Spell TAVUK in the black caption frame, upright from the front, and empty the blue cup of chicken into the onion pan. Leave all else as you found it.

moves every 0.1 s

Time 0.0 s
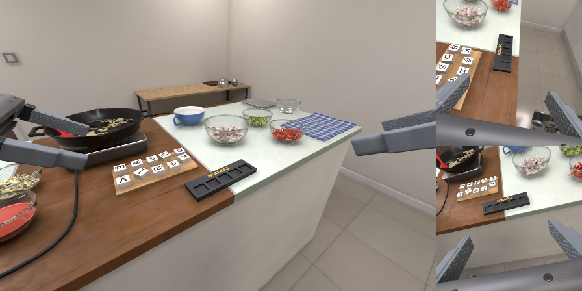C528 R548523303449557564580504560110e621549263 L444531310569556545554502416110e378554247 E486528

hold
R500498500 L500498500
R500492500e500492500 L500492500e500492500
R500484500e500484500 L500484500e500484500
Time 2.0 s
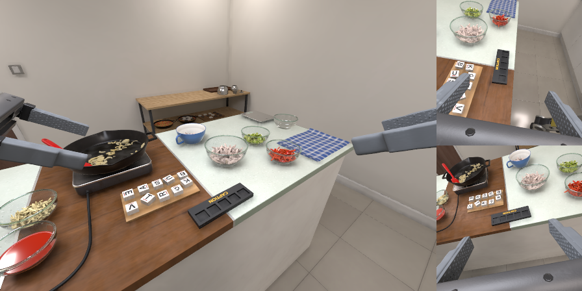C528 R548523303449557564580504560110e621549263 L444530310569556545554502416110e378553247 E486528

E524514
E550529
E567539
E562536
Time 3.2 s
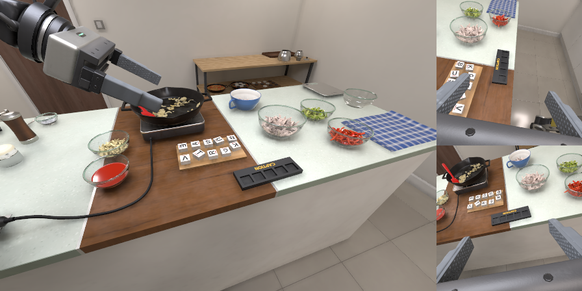C538 R569519286470557577594504534110e626545227 L471526324579556523527502404110e389549282 E503538

B500500491
B500500479
L501500500 B500500465
R501500499 B500500453
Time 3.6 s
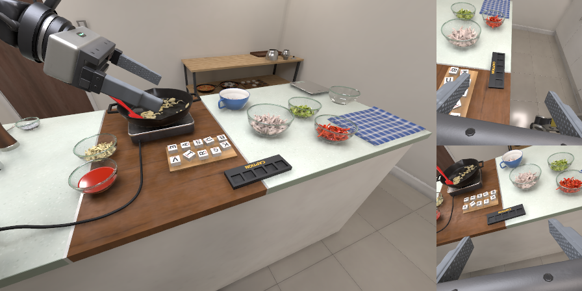C538 R569519286470557577594504534110e626545229 L471526324579556523527501404110e388549280 E503538

B500500444
L501500500 B500500436
B500500429
B500500424
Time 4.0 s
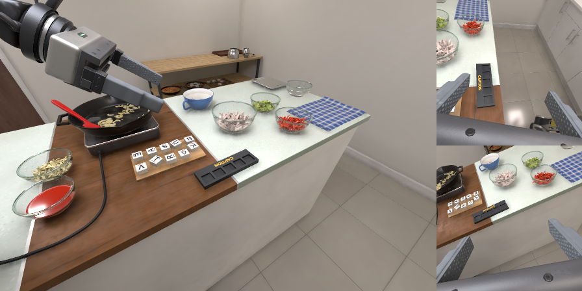C538 R569519286470557577594504534110e626545230 L472526324579556523527501404110e387549279 E503538

B500500422
B500500422
B500500425
B500500430
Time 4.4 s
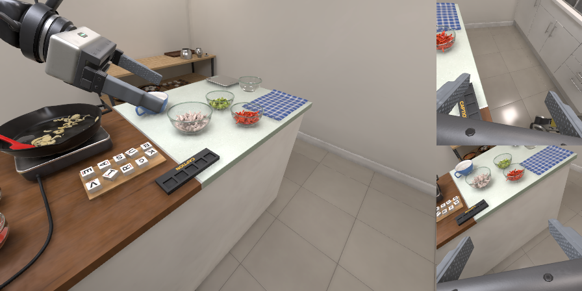C538 R569519286470556577594504534110e626545230 L472526324579556523527501404110e388549280 E503538

B500500437
B500500445
B500500456
B500500467
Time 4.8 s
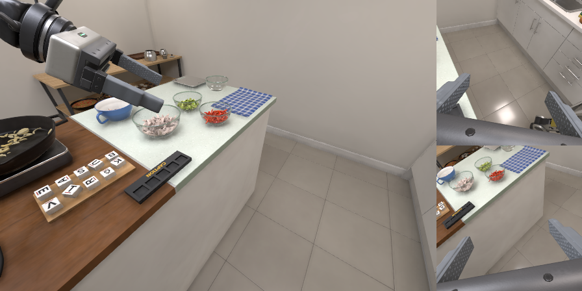C538 R569519286470556577594504534110e626545228 L472526324579556523527502404110e388549281 E503538

B500500480
L499500500
R499500501
L499500500
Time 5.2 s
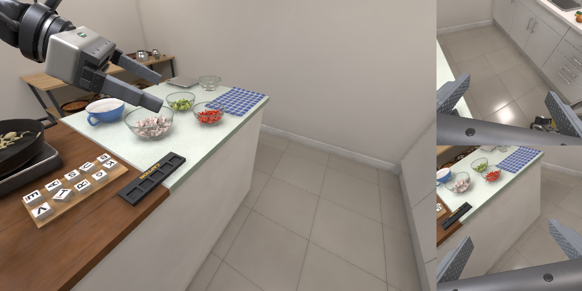C538 R569519286470557577594504534110e626545227 L471526324579556523527502404110e389549282 E503538

hold
hold
E503500
E521498
E551494
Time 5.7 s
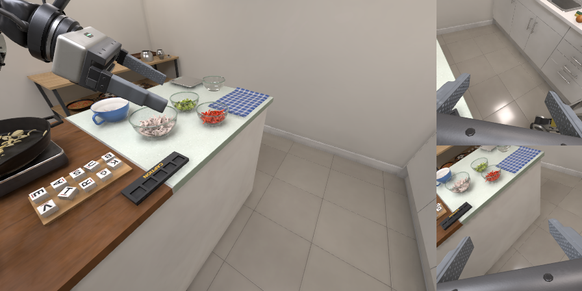C537 R571519283473557578595504530110e626545221 L475526325580556520523502403110e391549287 E505538

E585490
E609487
E618486
E608487
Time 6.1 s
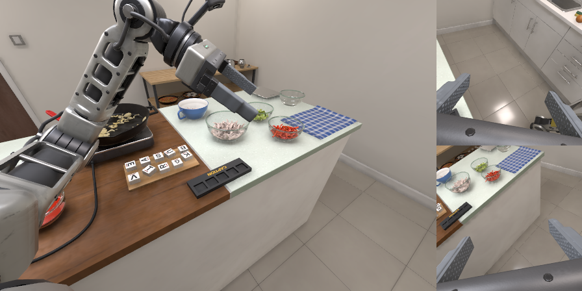C534 R588520246509557582599504487110e611546167 L519528324581556484479502402110e427551326 E530535

E580490
hold
hold
hold
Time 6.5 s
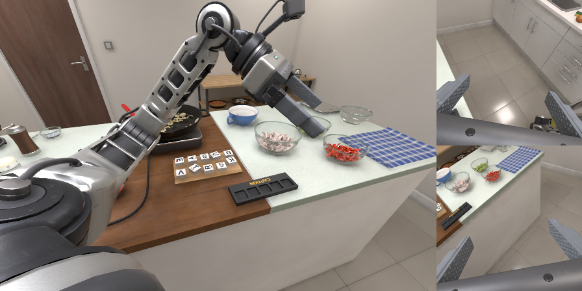C533 R589521226526557578594504466110e596546144 L539528317576556467459502409110e449551338 E543533

hold
hold
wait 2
L494509511500496503460
L487520523500492506460
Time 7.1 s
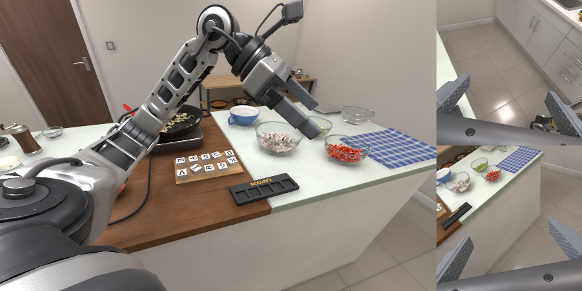C533 R589521226526557578594504466110e595546143 L537531320575558470462500407096e448551338 E543533

L480532536499488509460
L475539544499484511464
L472543549500482512500
L471544550500483513500
